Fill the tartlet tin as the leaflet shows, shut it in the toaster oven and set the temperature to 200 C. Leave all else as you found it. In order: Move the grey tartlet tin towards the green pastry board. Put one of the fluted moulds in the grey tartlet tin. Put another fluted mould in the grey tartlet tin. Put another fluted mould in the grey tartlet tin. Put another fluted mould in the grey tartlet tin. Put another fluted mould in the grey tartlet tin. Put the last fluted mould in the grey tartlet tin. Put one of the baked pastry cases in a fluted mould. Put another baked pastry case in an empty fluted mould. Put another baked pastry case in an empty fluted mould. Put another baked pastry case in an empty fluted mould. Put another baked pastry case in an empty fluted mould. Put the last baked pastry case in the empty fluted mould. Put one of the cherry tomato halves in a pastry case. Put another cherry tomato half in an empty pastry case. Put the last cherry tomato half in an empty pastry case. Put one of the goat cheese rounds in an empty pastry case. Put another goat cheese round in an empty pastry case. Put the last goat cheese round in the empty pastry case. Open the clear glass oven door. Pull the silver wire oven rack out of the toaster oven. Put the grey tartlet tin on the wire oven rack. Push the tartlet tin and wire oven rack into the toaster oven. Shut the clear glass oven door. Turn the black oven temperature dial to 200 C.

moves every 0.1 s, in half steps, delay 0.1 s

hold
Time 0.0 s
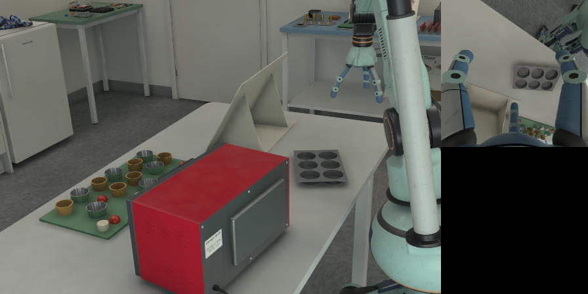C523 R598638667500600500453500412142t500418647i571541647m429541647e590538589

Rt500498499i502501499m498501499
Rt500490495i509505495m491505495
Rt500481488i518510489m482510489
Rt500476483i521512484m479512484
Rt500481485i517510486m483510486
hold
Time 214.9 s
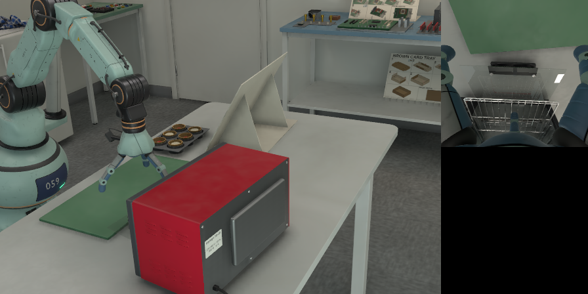C523 R435663582498600498588503548142t500399634i587550634m412551634e381556634

R508506609495484507500i501500500
R508508609495484507500
R508508609495484507500
R507508611495484507500
R508506613495484507500
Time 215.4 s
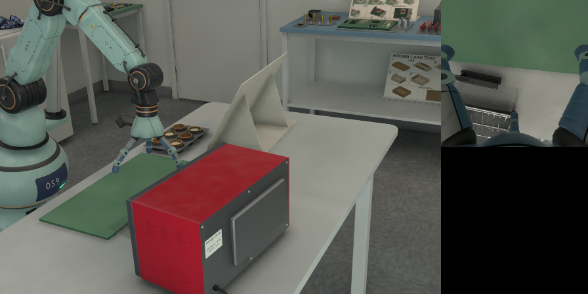C523 R437665612493599491579511560142t500399634i588551634m412551634e380549648

R509508610495484507500
R509508611496484505500
R507508611498484506500
R507508611497484507500
R506508608495484507500
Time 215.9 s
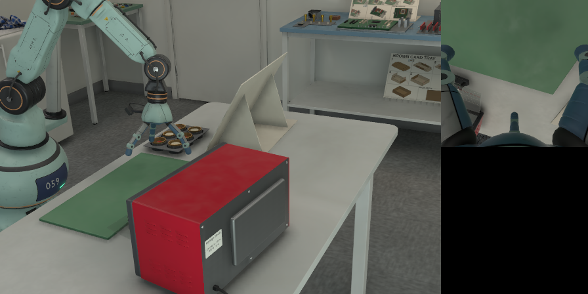C523 R439667642489598484568519571142t500399634i588551634m412551634e381548660

R506508608495484507500
R508508609495484507500
R509508610496484505500
R509508611498482506500
R507508611497482507500
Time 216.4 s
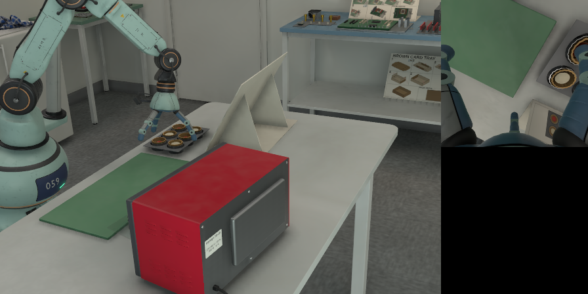C523 R441669672487596477554527580142t500399634i588551634m412551634e386550672

R508508609495484507500
R505510604496486505500
R503524583498488504500
R503538555498492504500
R504532528
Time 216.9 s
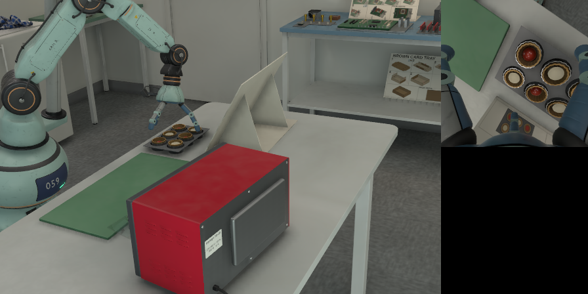C523 R442675697485594470542533584142t500399634i588551634m412551634e394557685

R501518507
R498508499
hold
hold
hold
R500520500
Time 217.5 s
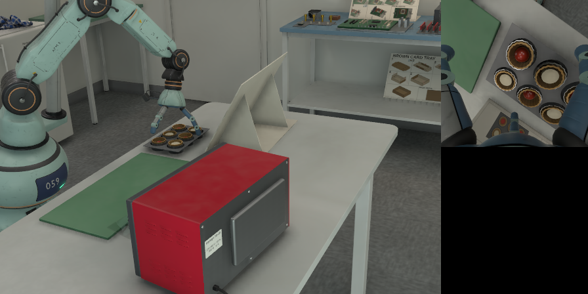C523 R442677697485595471543533584142t500399634i588551634m412551634e395558686

R502538501
R502540501500498500500
R500532500
R500520500
hold
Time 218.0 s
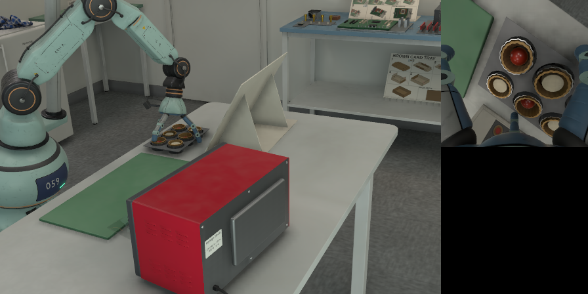C523 R442685697485594471542533585142t500399634i588551634m412551634e399563687

hold
Rt500506505i495497504m504498503
Rt500513509i490494508m510495508
Rt500513509
Rt500512508i488493509m512493509
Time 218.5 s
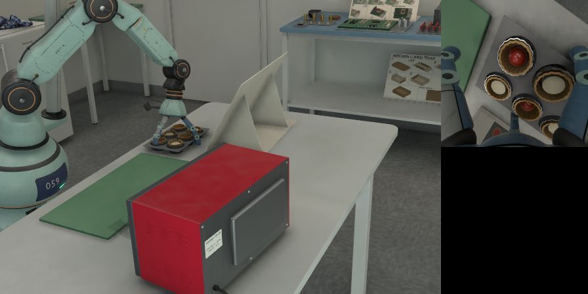C523 R442685697486595471542532585142t500411643i582546640m418547639e399563687

Rt500509505i499500500m502499501
Rt500508503
R499502497t500508501
hold
hold
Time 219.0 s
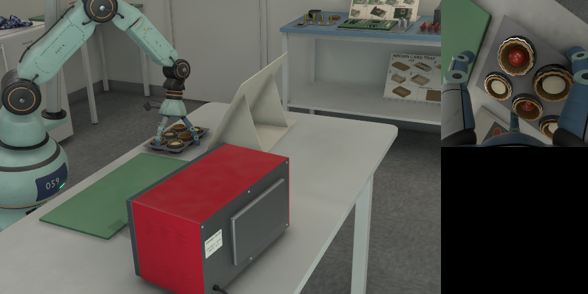C523 R442685697486595471542533585142t500422647i582547639m418547639e399563687

Rt500499500
Rt500499500
hold
Rt500493498i497499502m505497503
Rt500500501i487493506m515492507
Rt500511503i475486510m527485510
Rt500522505i466481511m536480511
Ri467483510m535482510
Rt500511502i467487509
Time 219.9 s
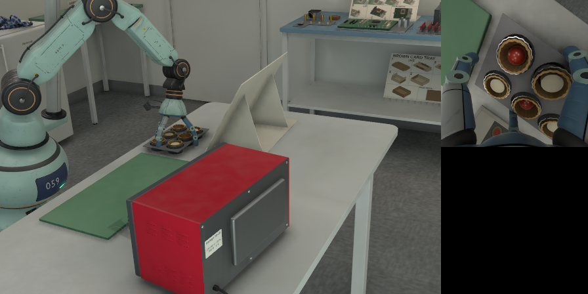C523 R442685697486595471542532585141t500437650i579536642m422536643e399563687

Ri467490508m534489508
hold
hold
hold
Ri467492508
hold
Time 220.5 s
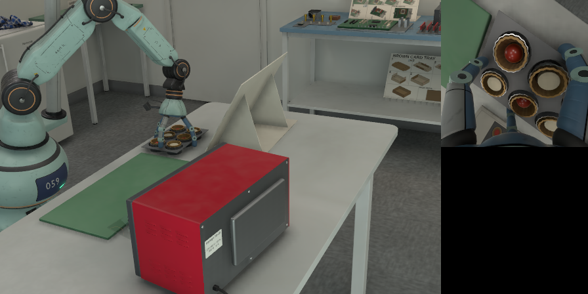C523 R442685697486595471542532585136t500442651i578534642m422533643e399563687

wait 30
R498482499
R498462499
R500452500
R502452501
R502464501
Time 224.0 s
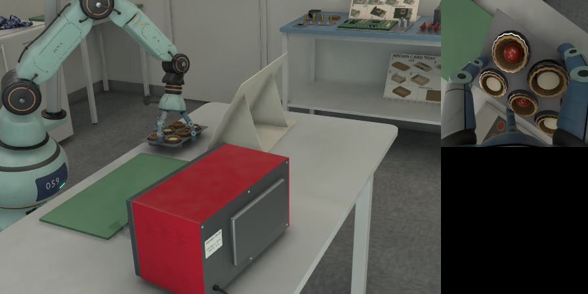C523 R442677697485594470542533585136t500441651i578534643m423532643e395558686

R502480501
R501490503
hold
R500496500
hold
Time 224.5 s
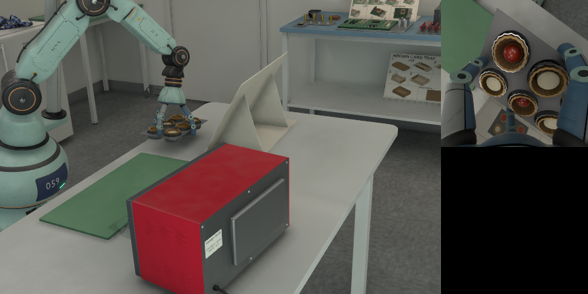C523 R442674697485594470542533585136t500441651i578534643m423532643e394557686

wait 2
R498464499503500499500
R499430493
R498416469
R495426442500502500500
R493454417500504500500
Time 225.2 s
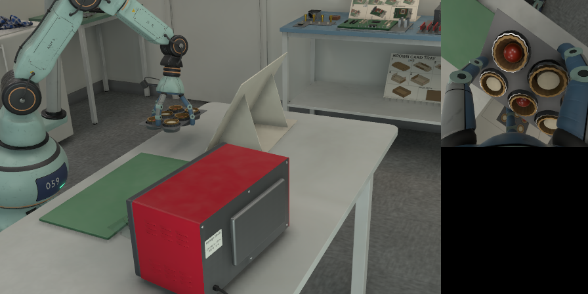C523 R442660693486595471542532585136t500441651i578534643m423532643e386550680

R492480402500504500500
R491494395500504500500
R490498392499504497500
R489498394499504497500
R492498393
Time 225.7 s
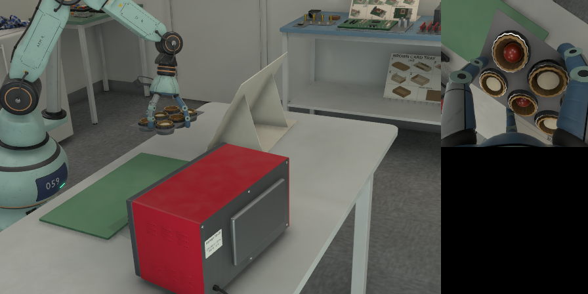C523 R439657665485595472545532583136t500441651i578534643m423532643e380546668

R493498396498502499500
R491500395498504499500
R491498395
R491498395499504497500
R491498395
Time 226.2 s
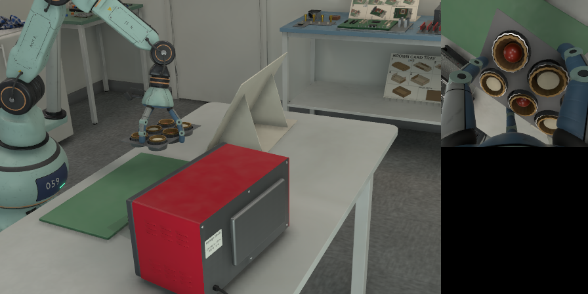C523 R437657636485595472548532582136t500441651i578533643m423532643e378545660

R491498390498504499500
R492498393
R492498393499502497500
R492498393499504497500
R493498396
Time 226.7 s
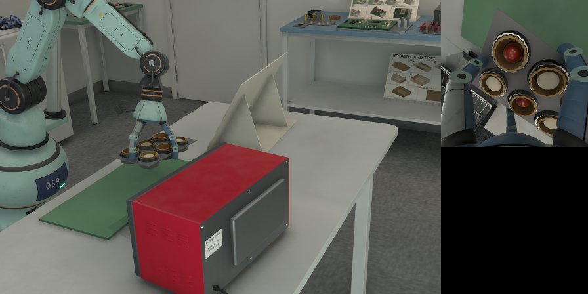C523 R434657606485595472551532580136t500441651i578533643m423532643e379548650

R496498393498502499500
R498500393499504497500
R508502395
R519504395
R531506398497500497500
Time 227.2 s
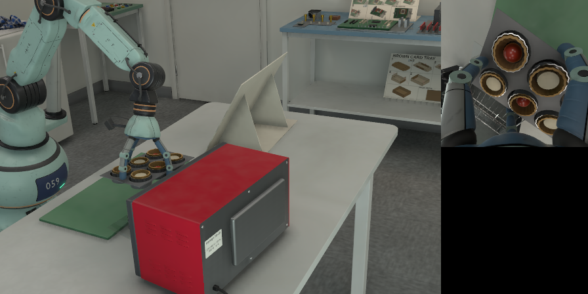C523 R435658574484595472553532578136t500441651i578533643m423532643e384557637

R538508405
R539506419
R538506433
R537504452
R534504469
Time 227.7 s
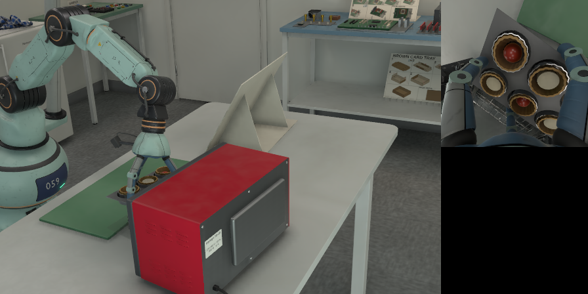C523 R444660554485595471554532578136t500441651i578533643m423532643e392572625

R524508484499500497500
R511516494t500499500i469491508m533491507
R504510500498500499500t500489498i478496506m523496506
R502502501t500470491i496507501m504508500
Rt500464485i508515493m491516492
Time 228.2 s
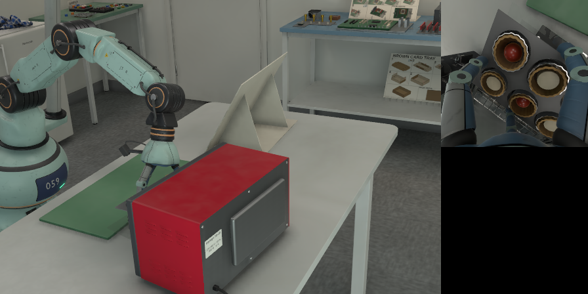C523 R449663551486594470554533578142t500430649i579533642m422532643e395577623

Rt500471486i510516491m488518490
Rt500484491i510514491m488515490
Ri505508494m494509494
Rt500497498i500503499m499503499
Ri498500501m501500501
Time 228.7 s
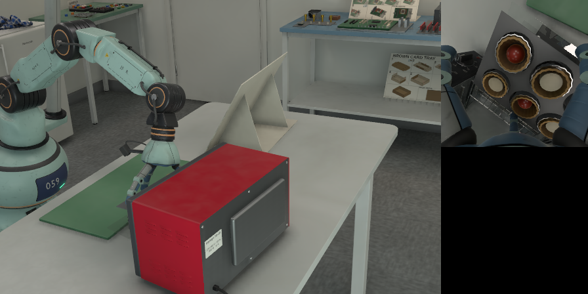C523 R449663551486594470554533578142t500399634i588551634m411552633e395577623

Rm501499501
hold
Ri500499500
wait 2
R500488500496500494500t500498498i502501499m498501499
R497478503492500488500
R492474514489500485500
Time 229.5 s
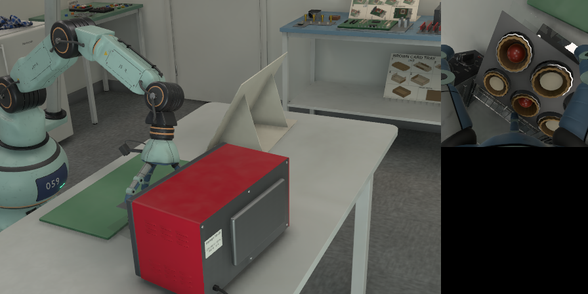C523 R448661551490594468555533577142t500397633i589551633m411551633e393573625

R488478530488500482500t500507506i494497505m505497504
R477484557489502478500t500512509i489494508m510494507
R462488582492508477500t500512509m509495507
R450488581506516485500t500505504m507496505
R443488565520524493500t500504503i496498503m505497504
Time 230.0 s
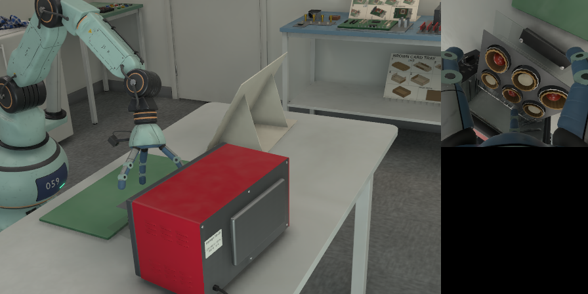C523 R439656569504593463567525570142t500409641i579546641m420546641e380554638

R442490552527528498500t500503502m504498503
R442490552530528499500t500500499i501500500m501499501
R442488552530528499500t500506502i493496504m509495504
R442488552529528499500t500500499i500499500m502499501
R442490552529528499500t500506503i491495504m510495504
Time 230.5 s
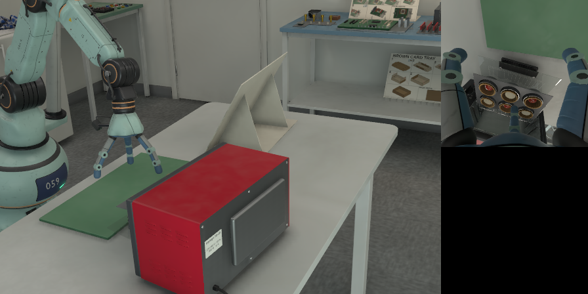C523 R425653582500599484583509555142t500413643i575543644m427542644e371546643

R444496548529526499500t500514505i482490507m517490506
R458524530522518498500t500517506i478488507m521488506
R477556510513510499500t500495498i507504497m492505496
R491574496m484509494
R500572489
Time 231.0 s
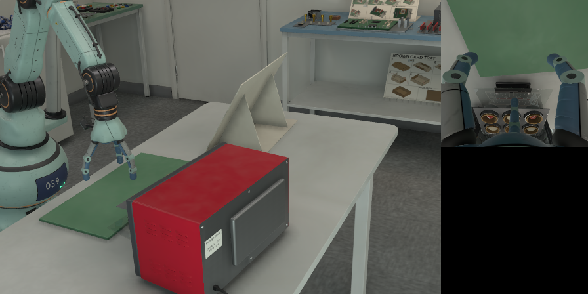C523 R415663589500600500590500543142t500417645i569540646m431540646e370546640

R511552483
R520528482i502501499
R515510489500500500500t500499500
hold
hold
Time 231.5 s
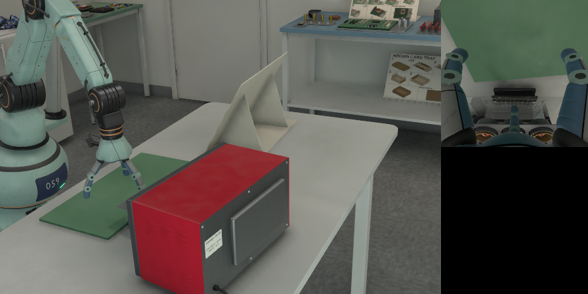C523 R418670586500600500590500543142t500412643i576544643m424544643e375551635

R500500500
R503500497
R518500488
R532500479
R541500473
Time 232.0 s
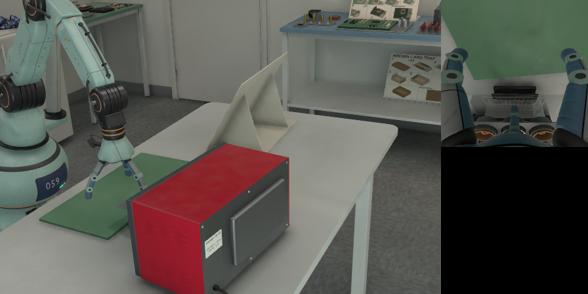C523 R422670583500600500590500543142t500412643i576544643m425543644e377553634

R542500470
R542500470
R542500472m498501499
R542500472
R540500471
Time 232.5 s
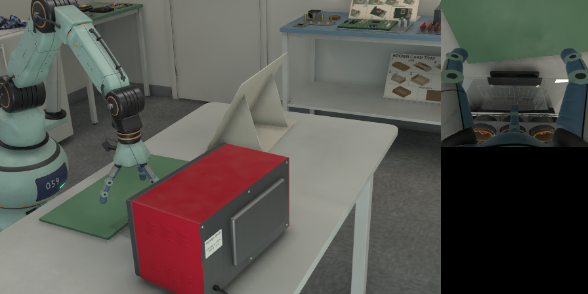C523 R433670576500600500590500543142t500412643i576544643m426543644e383561628

R542498472
R542498472m496503498
R542498472
R542500472m496503498
R539500473
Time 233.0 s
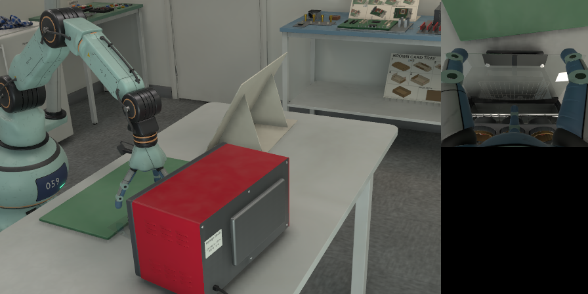C523 R445670568500600500590500543142t500412643i576544643m423545643e389571623

R539498473m499500499
R538498475m500500499
R532500479m499500499
R518500488
hold
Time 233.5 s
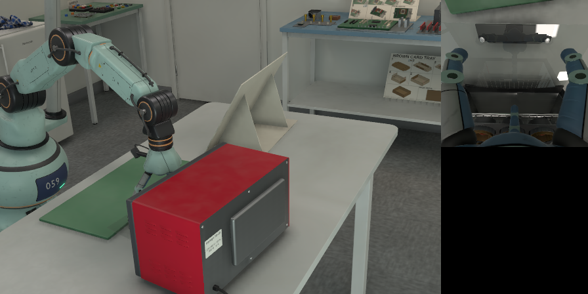C523 R453669562500600500590500543142t500412643i576544643m425543643e394580619

hold
R476498516
R450496534t500494496i505503496m492505495
R431494548t500482486i517510487m483510487
R422496553t500480484i519511486m482511486
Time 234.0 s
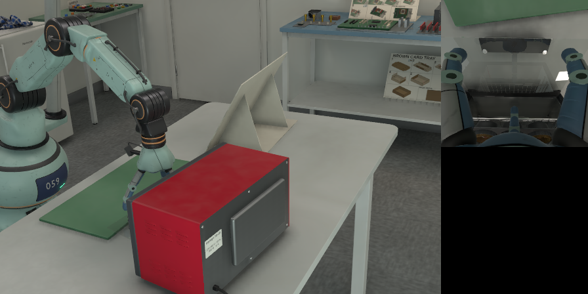C523 R444669568500600500590500543142t500405639i581547640m418548639e388569624

R420500554
R417504557
R418506558
R419506556
R420506554
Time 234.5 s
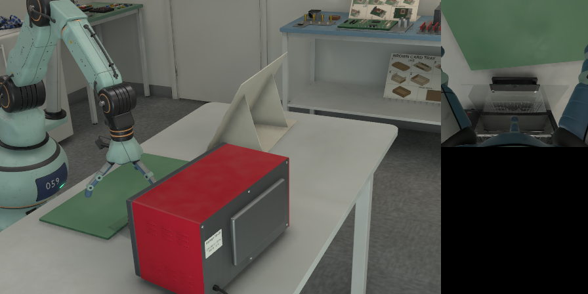C523 R422670583501600499590500543142t500391627i595555629m405555629e376553634

R422508553
R430526549
R442546541
R470566520
R497572501
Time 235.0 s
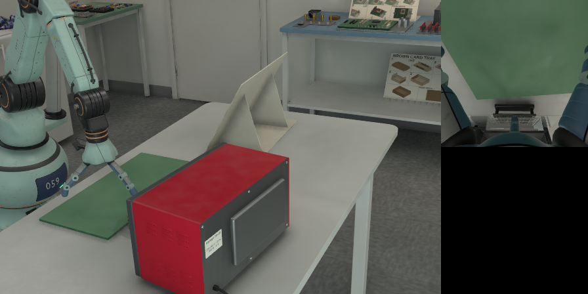C523 R406679595500600500590500543142t500391627i595555629m405555629e372549637

R515554489
R521526485
R513508490
R503502497
hold
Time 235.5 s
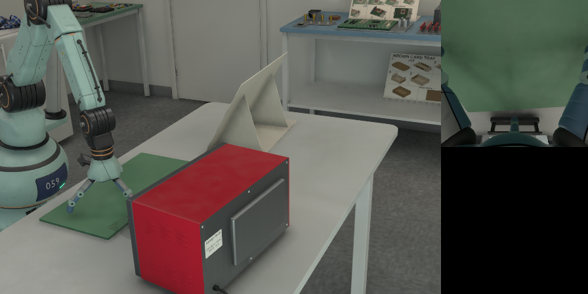C523 R409687592500600500590500543142t500391627i595555629m405555629e377554632

hold
R509500495
R517500490
R520500487
R518496488499500497500
R513492490496500494500
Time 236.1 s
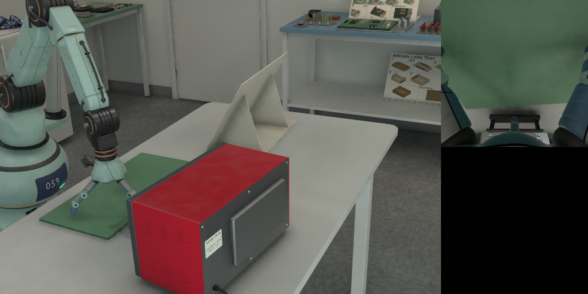C523 R413687590501600500590499543142t500391627i595555629m405555629e378556631

R509486493494500493500
R509480495493500491500
R509476495494500489500m496501497
R510472491494500489500m495502496
R513468490493500491500m494502495
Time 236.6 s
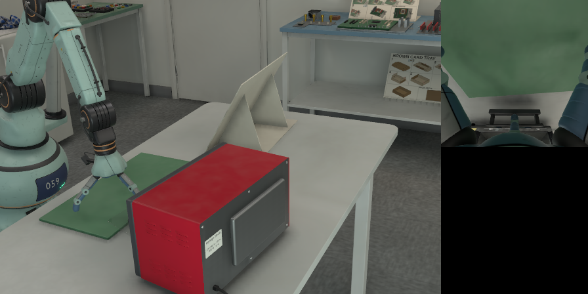C523 R415681588510599494590494544142t500391627i595555629m406554631e375552634

R518462488494502493500m495502495
R520460487m496502495
R522458483500500500500
R522456483503500503500
R524454484506500507500m496503496
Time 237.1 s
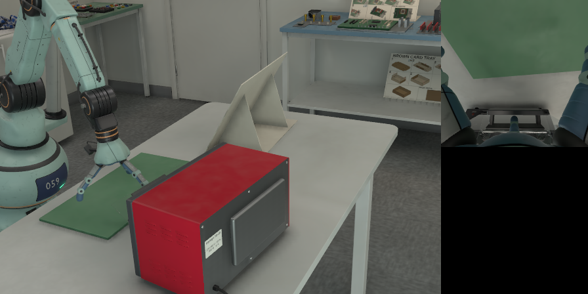C523 R421669584510599493590494543142t500391627i595555629m406554630e372549637

R526454485505500509500t500504504i495497503m502500501
R529454482505500509500t500504503i494497505m506497505
R530454480506500507500t500510506i487493510m515491512
R533458477504500506500t500518510i477487514m526485516
R538458475504500506500t500517509i477486513m525486513
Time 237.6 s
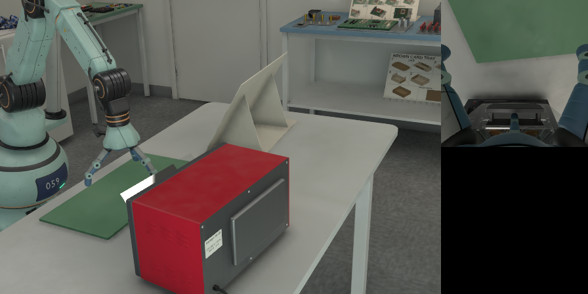C523 R428658579503600497590498543142t500402634i583548639m418548639e375551636

R539462473t500521511i473484510m529484510
R540464471503500503500t500510506i488493504m513492504
R538470475503500503500t500511508i491495504m511494505
R536476476t500505505i501501502m501499503
R533482477i502501501m499500502
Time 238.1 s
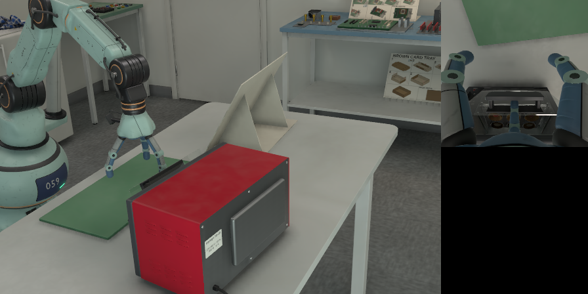C523 R439648572500600500590500543129t500422647i561535649m439535649e381558630

R531486478t500496500i510506498m488507497
R524492484t500495498i509505497m488507495
R518494488m489506496
R515496491t500498499m496503498
R514498493m500500501
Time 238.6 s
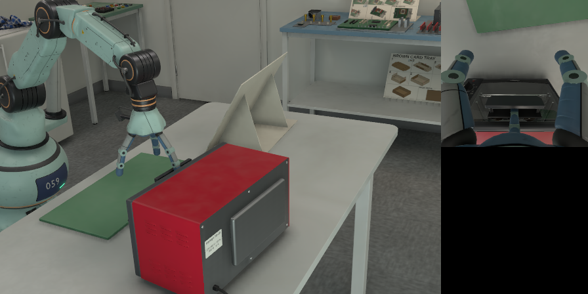C523 R445645567500600500590500543142t500418646i570541647m421545643e385564627

R511498494m504498502
R509498495m506497503
R506500496m507496503
R506500496m506497502
R506500496m506497502
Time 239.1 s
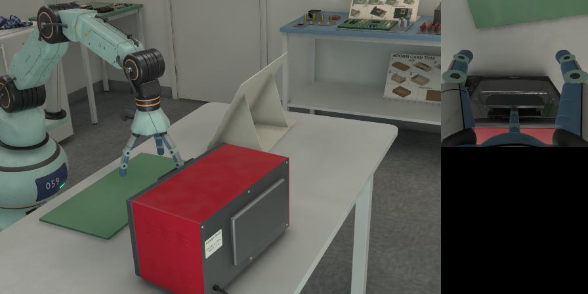C523 R448645566500600500590500543142t500418646i571541646m428541646e386566625

R506500496m505498502
hold
Rm500500501
Rm499501500
hold
R500496500t500506500i494497500m505497499
R497476503t500513500i489494500m510494499
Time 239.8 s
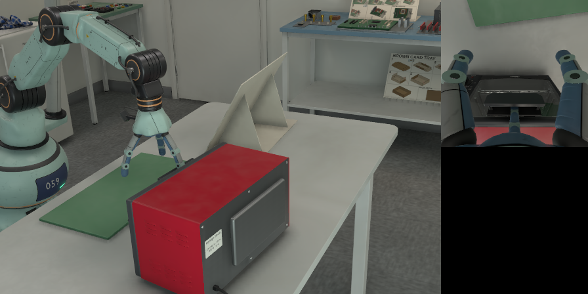C523 R448645565500600500590500543142t500419647i570540647m431540647e387567625

R490458504i490494500
R473462508494506498500t500510500i490494500m498501501
R459480511489512495500t500506500i490494500m494503501
R461494499484518491500t500505500i490494500
R470502484481524488500t500504500i490494500
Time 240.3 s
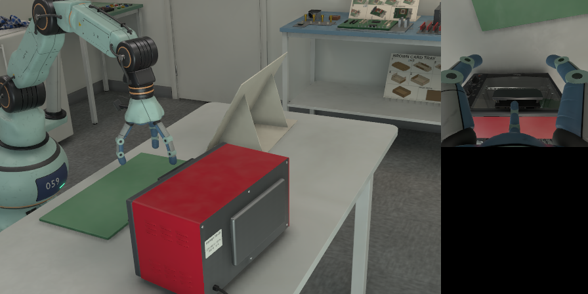C523 R442638567503600494593500537123t500434647i554531647m431540647e379556631

R477508478479526487500t500506500i490494500
R479508478478526485500t500506500i490494500
R479506478479524483500t500506500i490494500
R479506476479524483500t500505500i490494500
R480510475480524481500t500504500i490494500
